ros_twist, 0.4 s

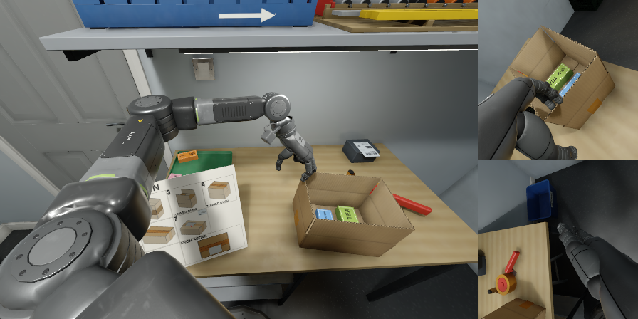R 480 -528 323, 42 82 -38, 42 -55 -72, 30, tips 55 104 74, 27 144 97, 4 153 102, -18 145 97, -40 122 85. L 482 153 232, -1 8 -100, -23 97 8, 66, tips 15 -6 124, 24 -87 125, 6 -87 126, -10 -41 66, -21 -40 59. Base. Head 37 42. Camera 60 48 654, 59 44 -68, 60 -80 0

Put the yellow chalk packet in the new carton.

right_twist: {linear: {x: 0.000, y: 0.000, z: 0.000}, angular: {x: 0.00, y: 0.00, z: 0.00}}
right_gripper: {position: 0.029}
right_thumb: {thumb_x: 0.000, thumb_y: 0.000, thumb_z: 0.000}
right_index: {index_x: 0.000, index_y: 0.000, index_z: 0.000}
right_middle: {middle_x: 0.000, middle_y: 0.000, middle_z: 0.000}
right_ring: {ring_x: 0.000, ring_y: 0.000, ring_z: 0.000}
right_little: {little_x: 0.000, little_y: 0.000, little_z: 0.000}
left_twist: {linear: {x: -0.069, y: 0.223, z: -0.069}, angular: {x: 0.00, y: 0.00, z: -0.41}}
left_gripper: {position: 0.067}
left_thumb: {thumb_x: 0.000, thumb_y: 0.000, thumb_z: 0.000}
left_index: {index_x: 0.000, index_y: 0.000, index_z: 0.000}
left_middle: {middle_x: 0.000, middle_y: 0.000, middle_z: 0.000}
left_ring: {ring_x: 0.000, ring_y: 0.000, ring_z: 0.000}
left_little: {little_x: 0.000, little_y: 0.000, little_z: 0.000}
cmd_vel: {linear: {x: 0.000, y: 0.000}, angular: {z: 0.000}}
head: {pan: 0.00, tilt: 0.00}
